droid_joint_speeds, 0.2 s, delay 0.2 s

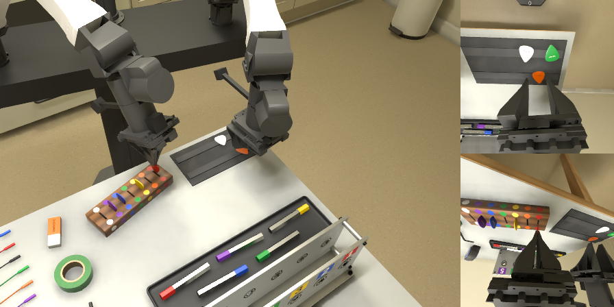R joints 32 41 76 34 92 4, 501 -33 61, 42 21 -88, -45 89 0, 1. L joints 14 55 56 69 90 32, 492 172 37, 1 0 -100, -32 95 0, 36. Camera 1039 -135 709, -58 30 -76, 39 92 6

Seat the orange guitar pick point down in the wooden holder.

[0.00, 0.00, 0.00, 0.00, 0.00, 0.00, 1.00, 0.00, 0.00, 0.01, -0.01, 0.00, 0.00, 0.53]
